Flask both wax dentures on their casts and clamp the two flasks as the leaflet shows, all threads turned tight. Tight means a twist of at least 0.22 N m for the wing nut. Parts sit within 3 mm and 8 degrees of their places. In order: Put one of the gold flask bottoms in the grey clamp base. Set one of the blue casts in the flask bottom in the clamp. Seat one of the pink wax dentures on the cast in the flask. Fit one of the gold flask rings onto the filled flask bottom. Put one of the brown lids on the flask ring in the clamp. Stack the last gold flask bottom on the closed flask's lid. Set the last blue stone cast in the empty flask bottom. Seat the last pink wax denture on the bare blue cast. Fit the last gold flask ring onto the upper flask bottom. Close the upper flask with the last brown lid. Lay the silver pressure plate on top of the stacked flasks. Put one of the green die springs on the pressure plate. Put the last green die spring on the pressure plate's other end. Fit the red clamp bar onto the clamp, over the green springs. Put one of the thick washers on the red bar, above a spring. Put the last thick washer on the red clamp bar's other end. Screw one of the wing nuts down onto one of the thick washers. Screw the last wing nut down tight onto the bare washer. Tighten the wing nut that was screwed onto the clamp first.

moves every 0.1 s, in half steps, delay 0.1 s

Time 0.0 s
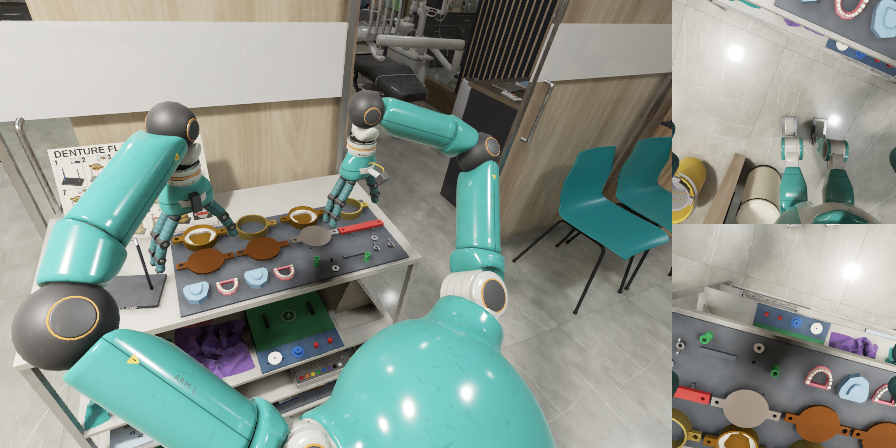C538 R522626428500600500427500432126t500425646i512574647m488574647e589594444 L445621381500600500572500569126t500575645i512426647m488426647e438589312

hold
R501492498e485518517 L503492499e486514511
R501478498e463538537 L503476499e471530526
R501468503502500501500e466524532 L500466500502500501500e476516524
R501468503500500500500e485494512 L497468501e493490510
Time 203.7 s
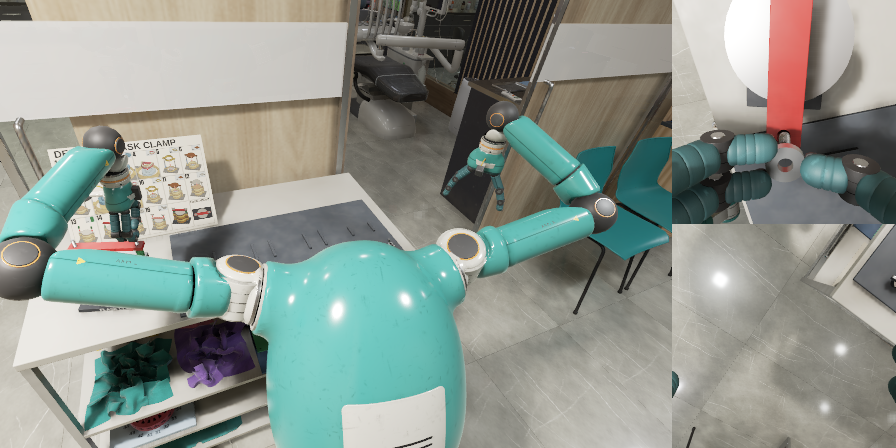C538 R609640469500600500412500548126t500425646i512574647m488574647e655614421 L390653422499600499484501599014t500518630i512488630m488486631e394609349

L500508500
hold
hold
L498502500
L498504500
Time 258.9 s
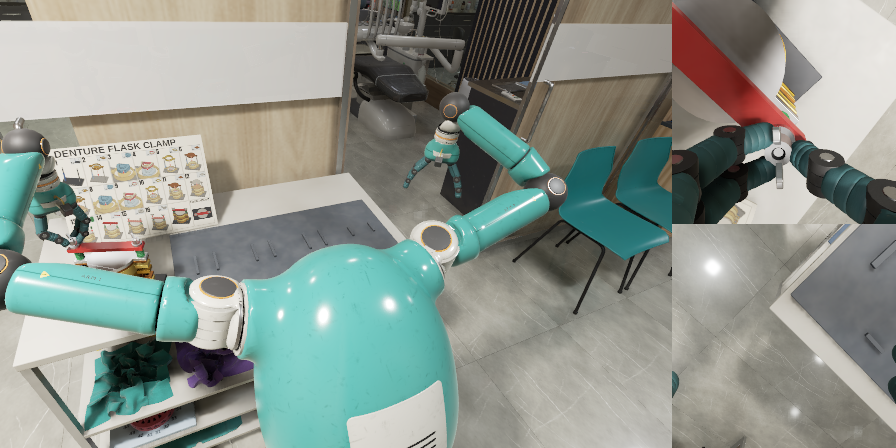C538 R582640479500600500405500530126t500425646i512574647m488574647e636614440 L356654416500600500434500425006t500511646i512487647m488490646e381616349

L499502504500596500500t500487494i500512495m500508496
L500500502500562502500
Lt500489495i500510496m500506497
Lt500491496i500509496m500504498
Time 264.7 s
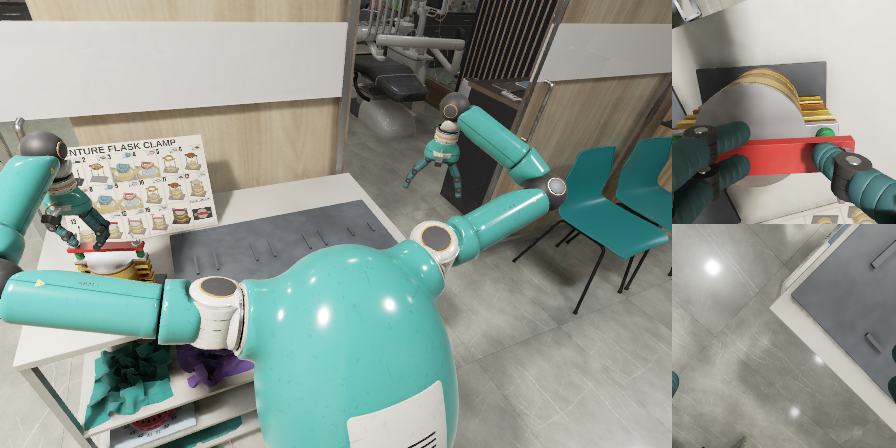C538 R582640479500600500405500530126t500425646i512574647m488574647e636614440 L366653413500600500400500494037t500525644i512471647m488471647e382615343

L466502509500502500500t500505501
L473502520t500506501
L483502530500502500500t500506501
L497502534t500505501e495502534
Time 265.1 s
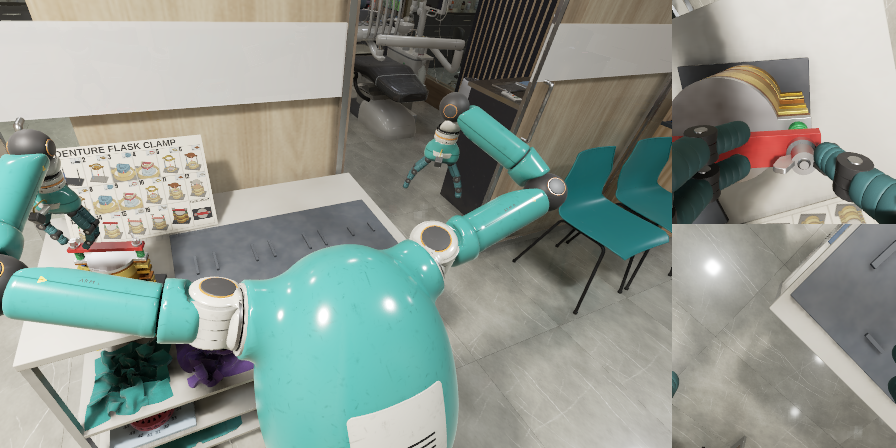C538 R581640479500600500405500530126t500425646i512574647m488574647e635614440 L360653415500600499400500495040t500528645i512471647m488471647e382616346

L512500530500502500500t500504501e498496524
L523500524
L530500513500504502500
L532500503t500498500
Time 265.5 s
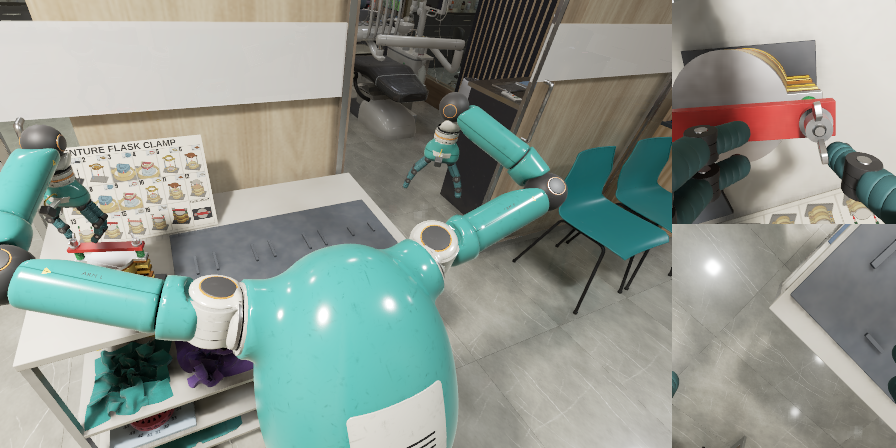C538 R581640479500600500405500530126t500425646i512574647m488574647e636613440 L362653420500600499400500497046t500535646i512471647m488471647e381616352

L528500488t500496500
L524500477500502498500t500494499
L513500468500502498500t500493499
L500502460t500493499
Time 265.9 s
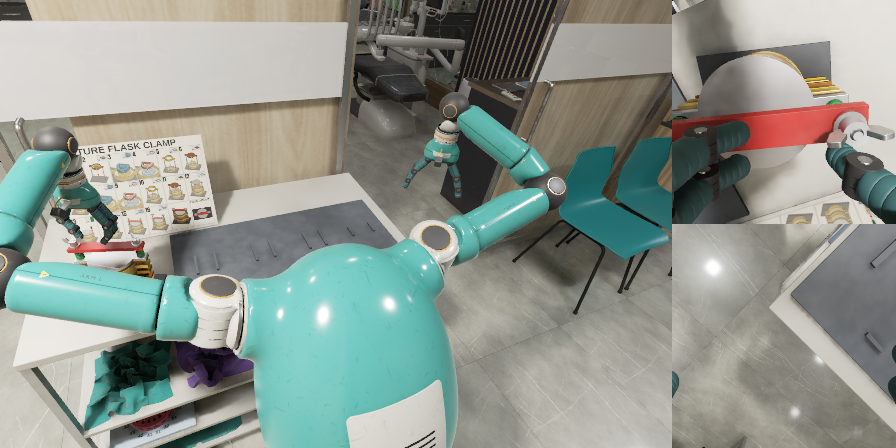C538 R582640479500600500405500531126t500425646i512574647m488574647e636613440 L368653419499600500400499500045t500534646i512471647m488471647e381615349

L485502463498500500500
L476502472498500500500
L468502485500500500500t500501500
L464502497500500500500t500503500
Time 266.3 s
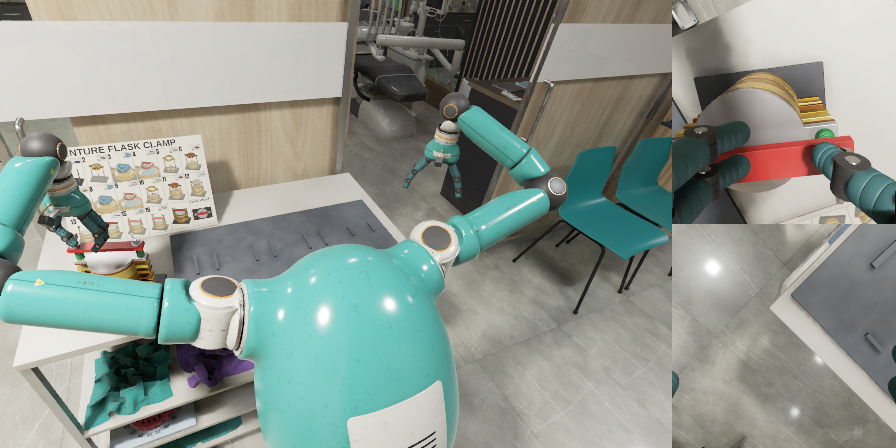C538 R582640479500600500405500530126t500425646i512574647m488574647e636613440 L365653412499600499400499501037t500525645i512471647m488471647e383614343

L466502511500502500500t500505501
L475502520t500506501
L483502522t500507501
L489500517t500506501
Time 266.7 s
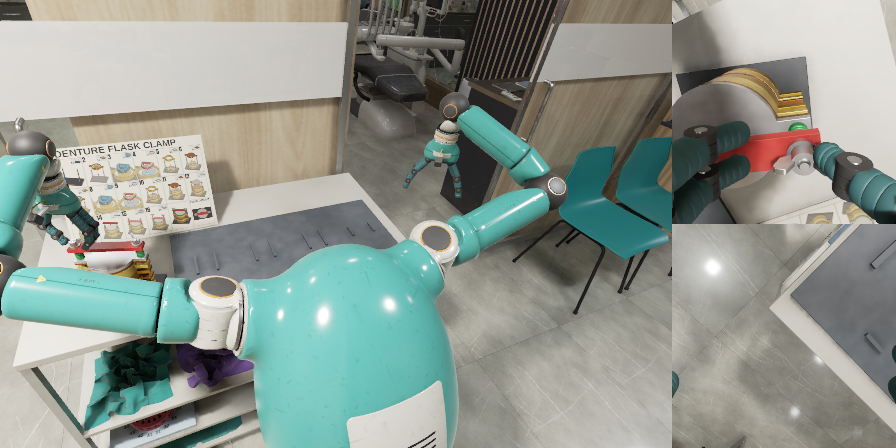C538 R581640479500600500405500530126t500425646i512574647m488574647e636613440 L359654414500600500400500501039t500528645i512471647m488471647e382615346

L487498504500502500500
L483498493
L487500492
Lt500498500
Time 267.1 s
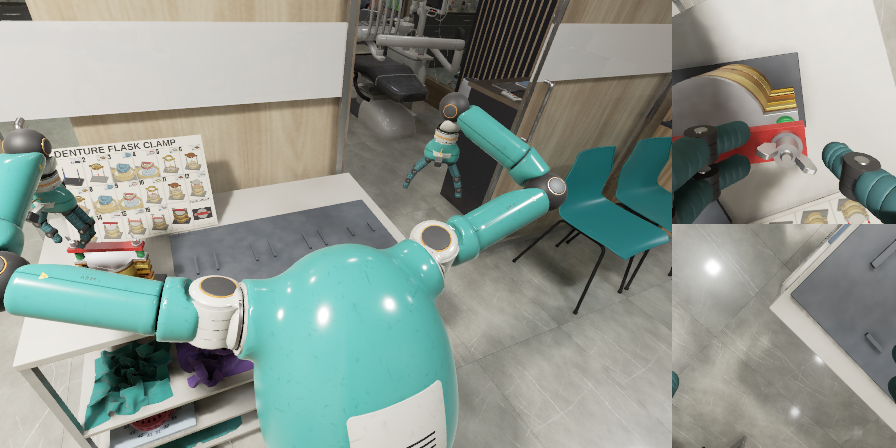C538 R582640479500600500405500530126t500425646i512574647m488574647e636613440 L357654415500600499400500502044t500532646i512471647m488471647e381616348

hold
hold
L500500500500498500500t500495500i500505500m500505500
L500500500500496500500t500487500i500512500m500512500
Lt500495499i500504499m500504499
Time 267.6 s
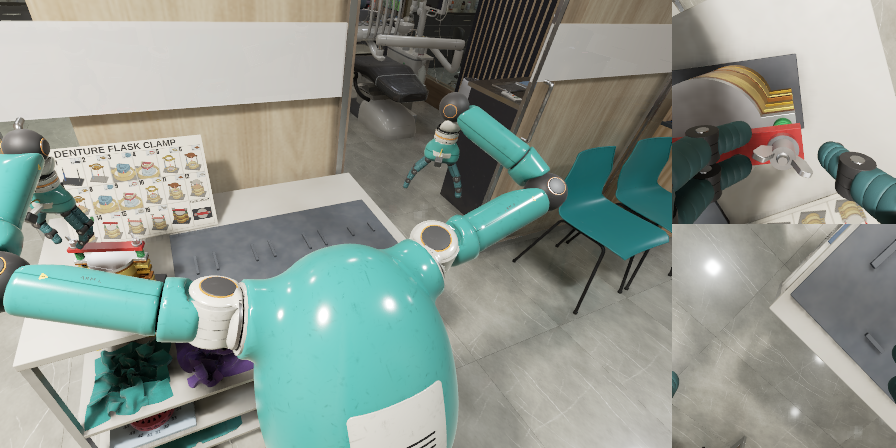C538 R582640479500600500405500530126t500425646i512574647m488574647e636613440 L356654415500600499400500501037t500528646i512474647m488474647e381616348

Lt500485495i500511497m500511497
L500500500500502500500t500497500i500502500m500502500
L500500500500504500500t500489497i500509498m500509498
L500500500500508500500t500502502i500500501m500500501
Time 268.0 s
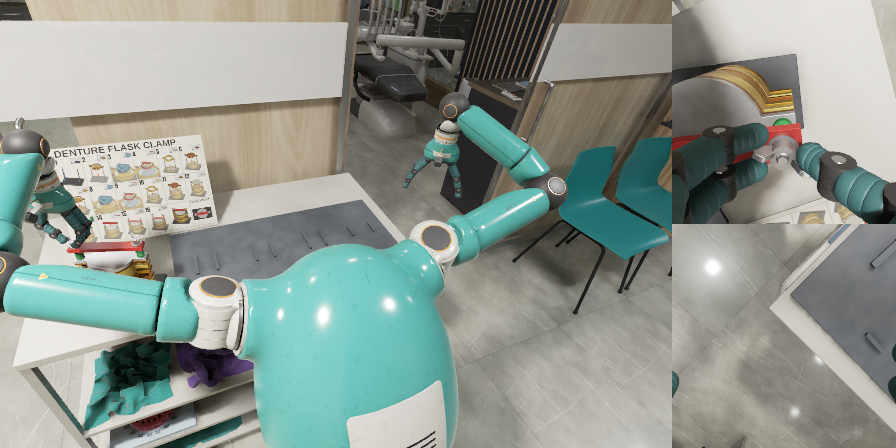C538 R582640479500600500405500530126t500425646i512574647m488574647e636613440 L356654415500600499400500502017t500517644i512482646m488483646e381616348

L498500500500514500500t500495499i500505499m500505499
L498500502500518500500t500495499i500504499m500504499
L498500502500526500500t500498500i500502500m500502500
L498500502500558500500t500501501i500499501m500500501
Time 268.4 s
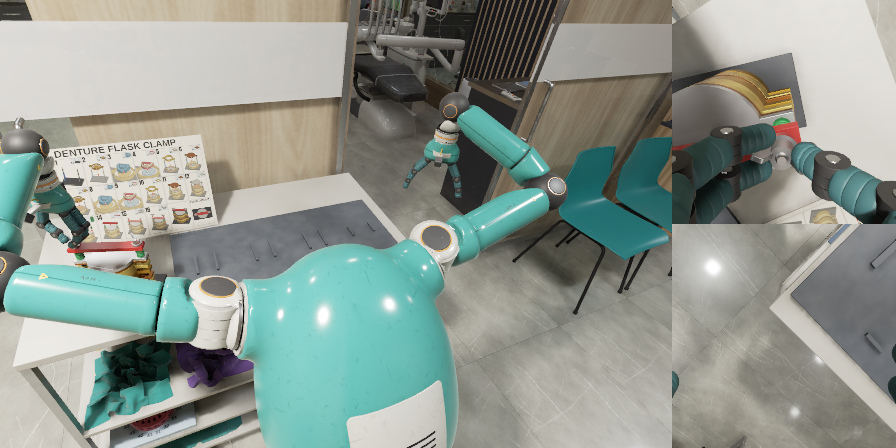C538 R582640479500600500405500530126t500425646i512574647m488574647e636613440 L356654415500600499401500513009t500513644i512488645m488486645e381616348

L498500502500590500500
L495500503500604500500t500501500
L495500503500606500500
L497502504500606500500t500501500i500499500
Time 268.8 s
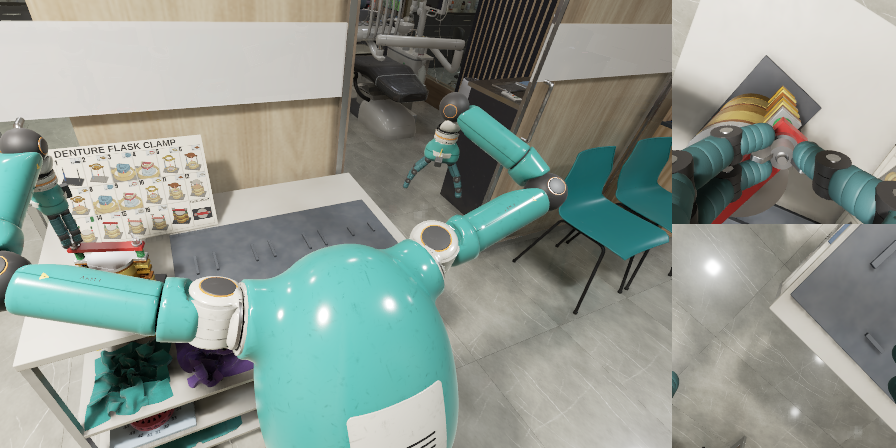C538 R582640479500600500405500530126t500425646i512574647m488574647e636613440 L355654415500600500430500572011t500514645i512486646m488485646e381616349

L497502504500600500500m500499500e501494504
L497500504500562500500t500502501
L500500502500522502500i500499500
hold
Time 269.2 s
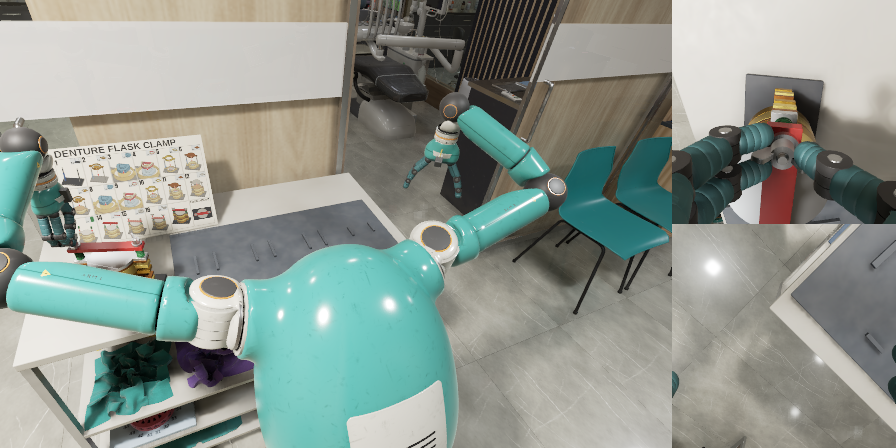C538 R582640479500600500405500530126t500425646i512574647m488574647e636614440 L355654416500600499480501598013t500515645i512485646m488485646e381616350

hold
hold
hold
L500500502500542500500t500502500i500499500
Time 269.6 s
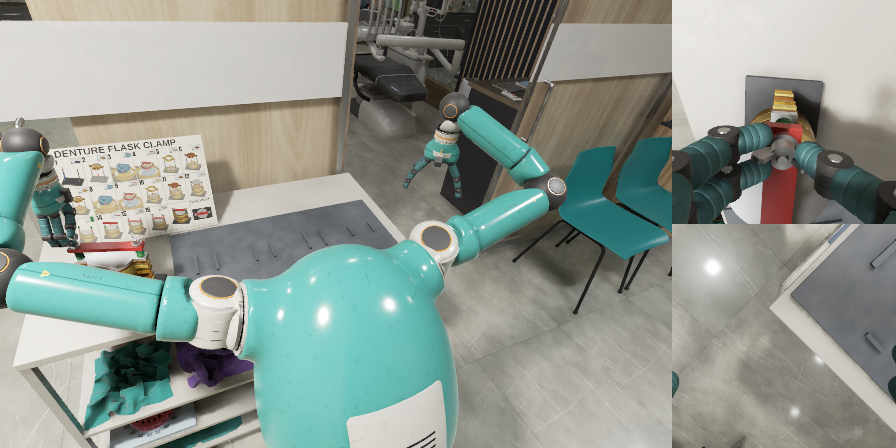C538 R582640479500600500405500530126t500425646i512574647m488574647e635614440 L355654416499600499481501598013t500515645i512485646m488485646e381616350

L499500504500582500500
L499502504500596500500
L501502504500596500500
L501500504500596500500
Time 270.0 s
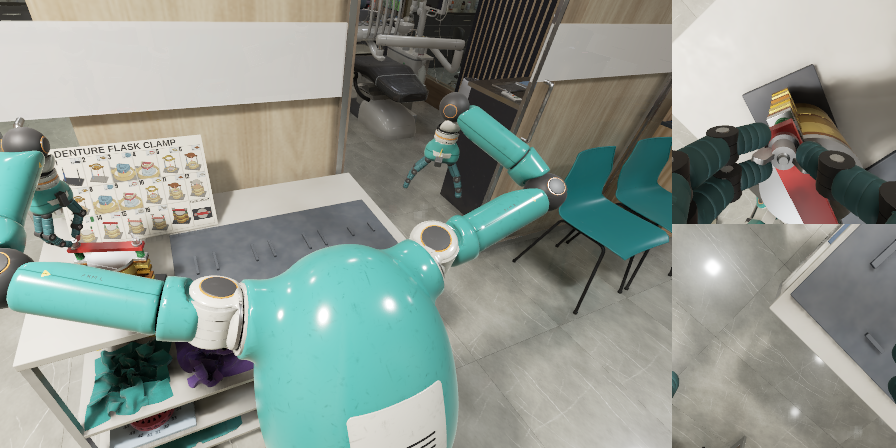C538 R582640479500600500405500530126t500425646i512574647m488574647e635614440 L355654417500600499538501593015t500516645i512484646m488486646e381616350

L501500504500598500500
L503500505500598500500
L504500503500590500500
L502500502500558500500
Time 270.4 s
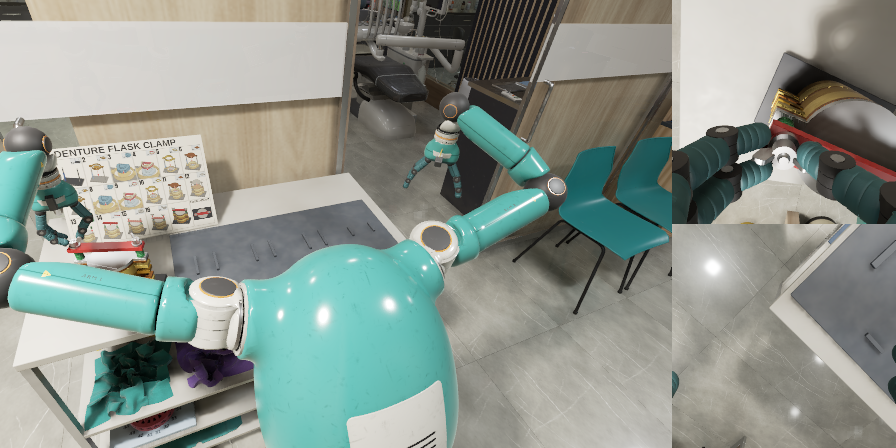C538 R582640479500600500405500530126t500425646i512574647m488574647e635614440 L356654417500600499589500545015t500517645i512484646m488486646e381617351

hold
L500500500500504500500t500500501
hold
L500500502500504500500
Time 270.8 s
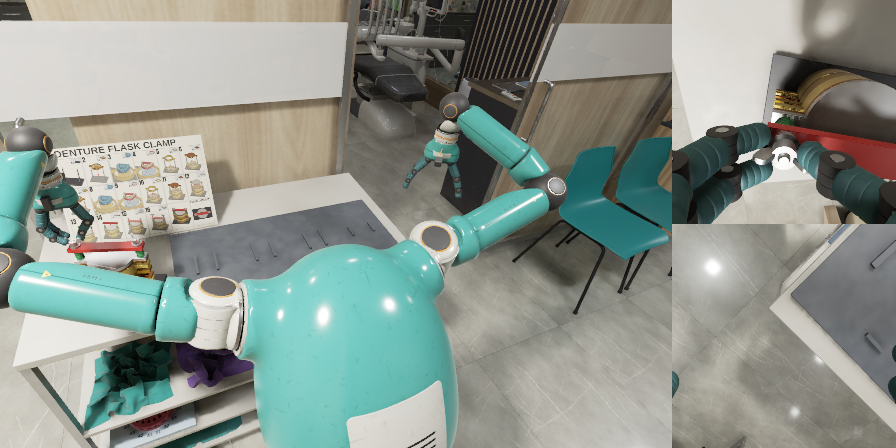C538 R582640479500600500405500530126t500425646i512574647m488574647e635614440 L356654418500600499596500529015t500517645i512484646m488486646e381617351

L500500502500514500500
L500502500500522500500
L500502500500516500500
hold
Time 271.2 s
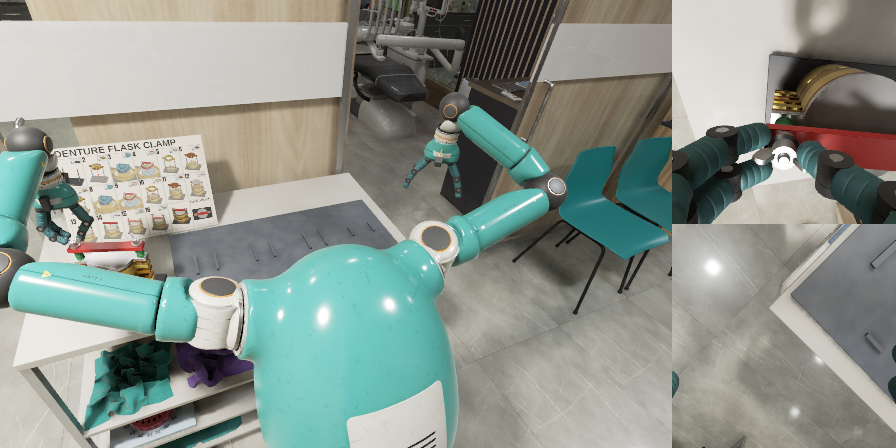C538 R582640479500600500405500530126t500425646i512574647m488574647e636614440 L356654418500600499598500519015t500516646i512484646m488486646e381617351

Lt500501500
L500502500500502500500
L500500502500504500500
L500500502500514500500
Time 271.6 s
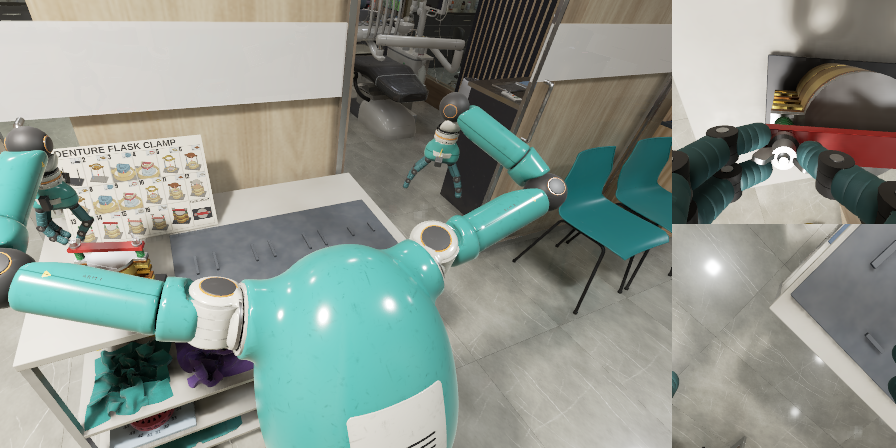C538 R582640479500600500405500530126t500425646i512574647m488574647e636614440 L356654418500600499598500518015t500517645i512484646m488486646e381617351

L500500500500524500500
L500502500500518500500
hold
L500500500
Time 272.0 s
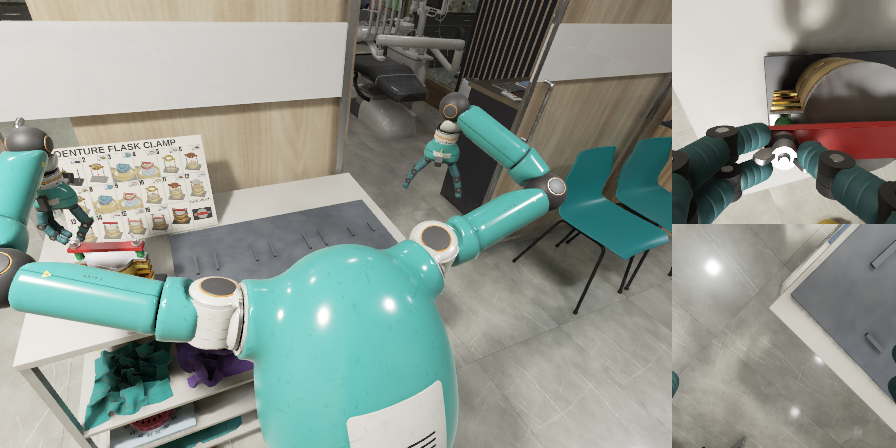C538 R582640479500600500405500530126t500425646i512574647m488574647e636614440 L356654418500600499600500507015t500517645i512484646m488486646e381618351

hold
L500500500500502500500
L500500500500512500500
L502500500500524500500
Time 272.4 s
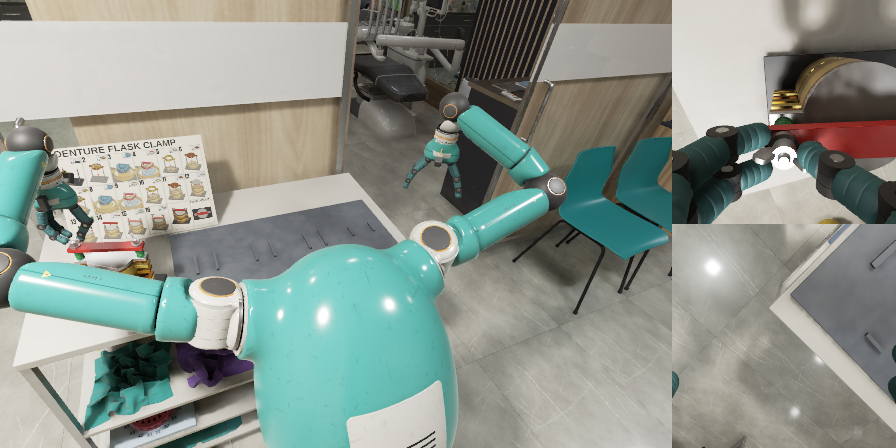C538 R582640479500600500405500530126t500425646i512574647m488574647e635614440 L356654418500600499600500506015t500517645i512484646m488486646e381617351

L502502500500520500500
hold
hold
L500500500500514500500
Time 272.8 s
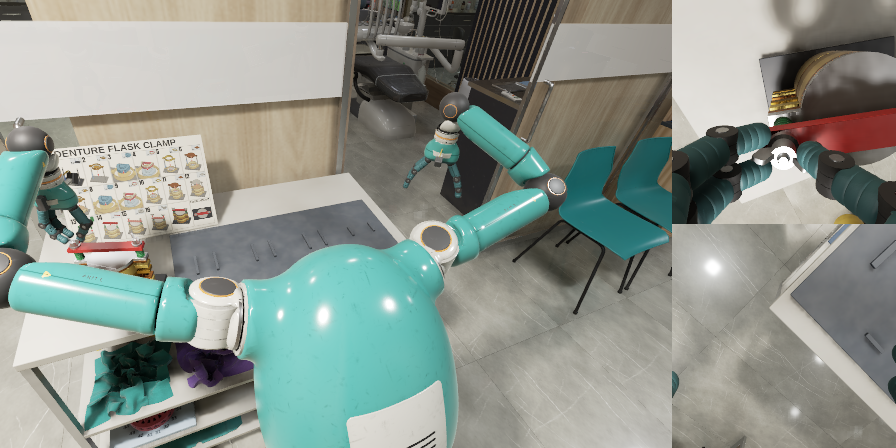C538 R582640479500600500405500530126t500425646i512574647m488574647e635614440 L357654418500600499600500495015t500517645i512484646m488485646e381618351

L500500500500524500500
L500500500502518500500
hold
L500500500500502500500
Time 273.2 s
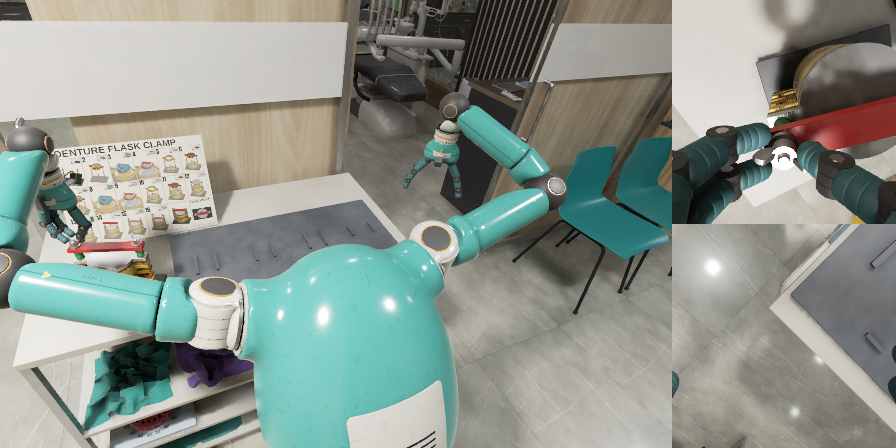C538 R582640479500600500405500530126t500425646i512574647m488574647e636614440 L357654418500600500599500484015t500517645i512484646m488486646e381618351

hold
L500500502500502500500
L500500500500512500500
L500500500500524500500
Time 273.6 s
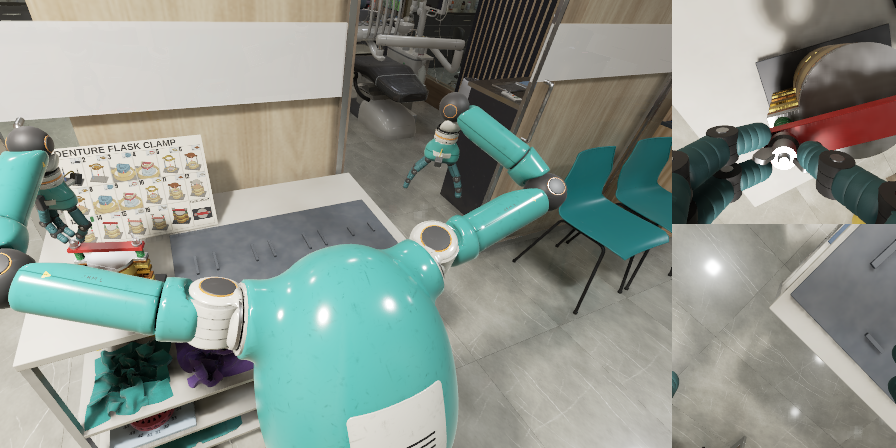C538 R582640479500600500405500530126t500425646i512574647m488574647e635614440 L357654418500600499599500483015t500517645i512484646m488486646e381618351

L500502500500520500500
hold
L500500500
hold
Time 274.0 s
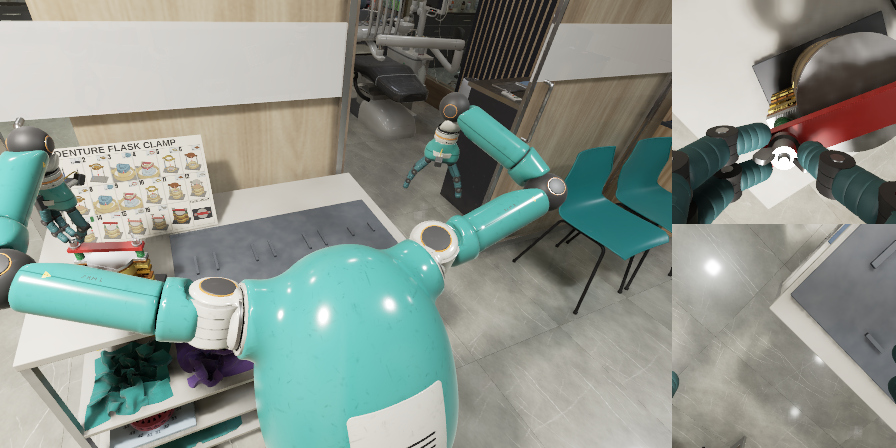C538 R582640479500600500405500530126t500425646i512574647m488574647e636614440 L357654418500600499596500473015t500517645i512484646m488486646e381618351

hold
L500500500500512500500
L502500500500524500500
L502502500500518500500
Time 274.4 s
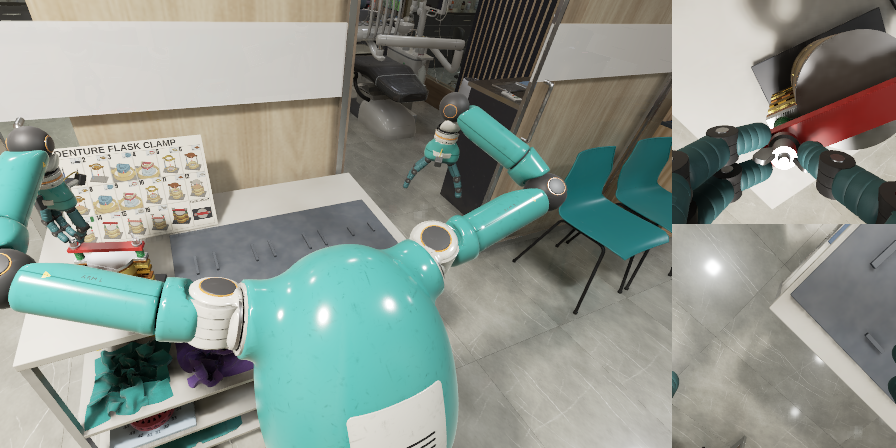C538 R582640479500600500405500530126t500425646i512574647m488574647e635614440 L357654418500600499595499468015t500517645i512484646m488486646e381618351

hold
L500500500
hold
L500500500500504500500
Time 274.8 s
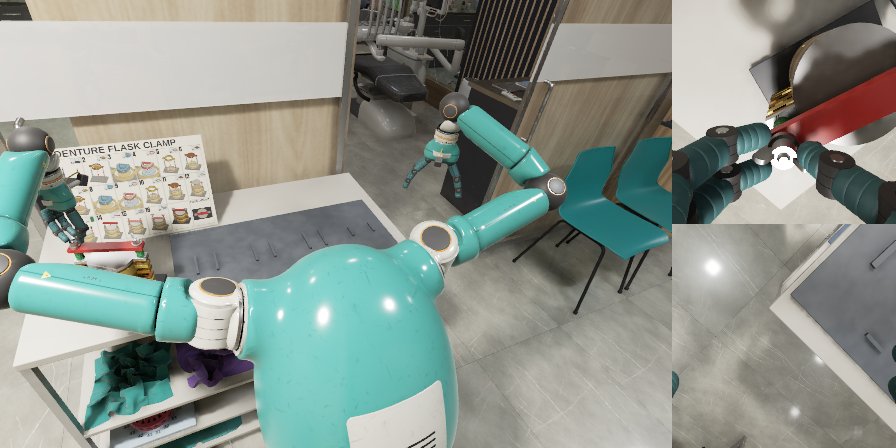C538 R582640479500600500405500530126t500425646i512574647m488574647e635614440 L357654418500600499593499463015t500517645i512484646m488485646e381618351

L500500500500514500500
L500500500500524500500e503492496
L500500500502518500500
L500500500502508500500
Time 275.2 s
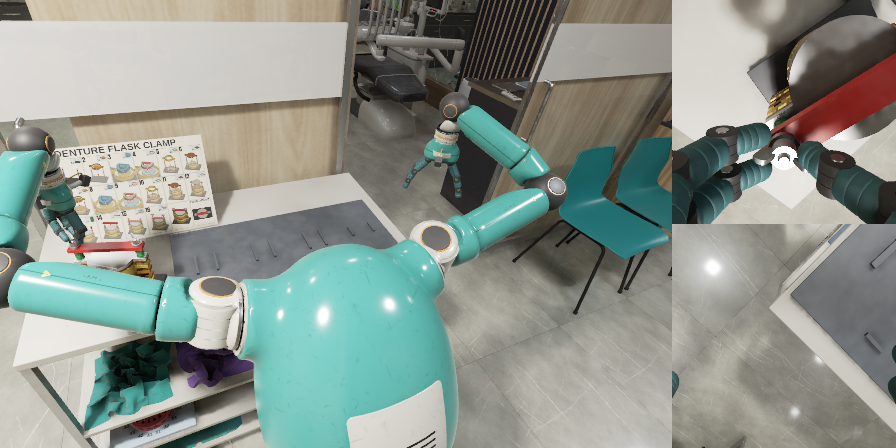C538 R582640479500600500405500530126t500425646i512574647m488574647e636614440 L357654418500600499588499453015t500517645i512484646m488486646e381617351

hold
hold
L500502500500514500500
L502502500500524500500
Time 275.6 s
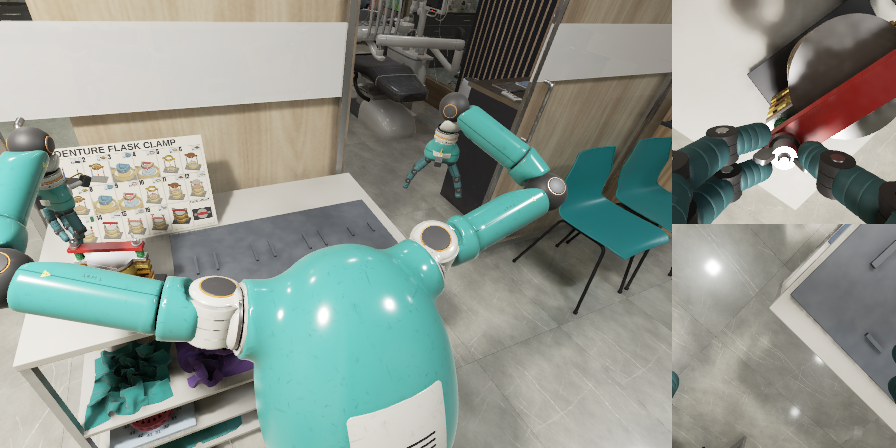C538 R582640479500600500405500530126t500425646i512574647m488574647e636613440 L357654418500600500587500451015t500517645i512484646m488486646e381617351

L500500500500518500500
hold
L500500500500510500500
hold
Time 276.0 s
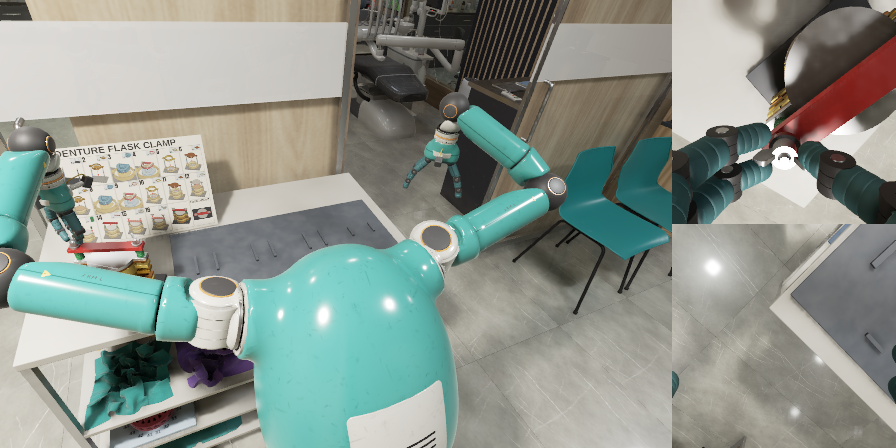C538 R582640479500600500405500530126t500425646i512574647m488574647e636614440 L357654417500600499584500446016t500517645i512484646m488486646e381617351

L500500500502504500500i500500501
L498500502502472500500t500502500i500498501m500496501
L498496502500446498500t500505500i500495501m500493501
L498486502500460498500t500507500i500493500m500492500
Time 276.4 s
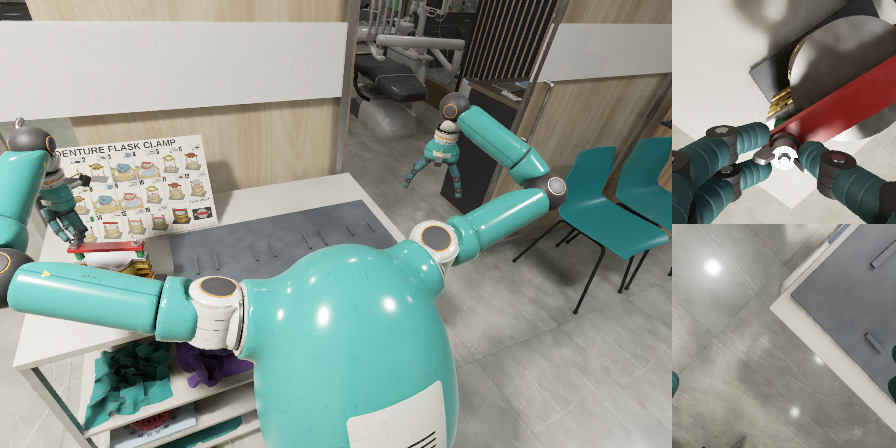C538 R582640479500600500405500530126t500425646i512574647m488574647e636613440 L357654418500600499592500461017t500518645i512483647m488484646e381617351

L500476500500482500500m500494500
L508470501500476502500
L518470503500456500500m500498500
L528482502500428500500
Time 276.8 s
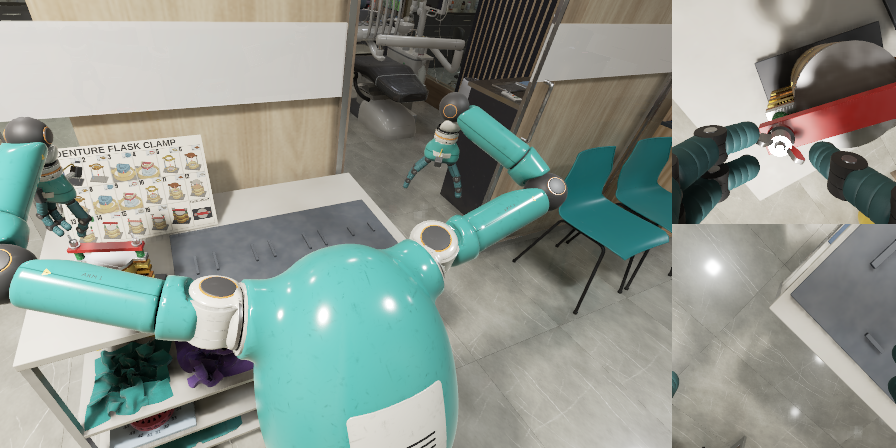C538 R582640479500600500405500530126t500425646i512574647m488574647e636613440 L358648418500600499599500485030t500524646i512477647m488477647e381616352

L536494503500406500500
L540500502500396500500
L540502502500394500500
L540502504500392500500
